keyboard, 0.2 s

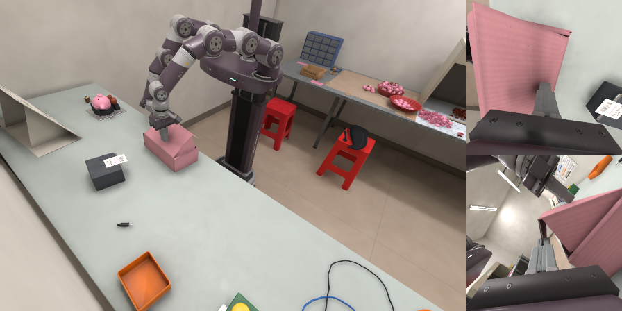R -252 617 948, 70 -7 -71, -47 69 -54, 2. L -241 615 780, 0 100 -1, -67 -1 -75, 0. Base. Camera 739, 8 66 75, 99 -12 0

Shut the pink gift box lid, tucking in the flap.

R> a3 f4 s3 k5 j5 x2
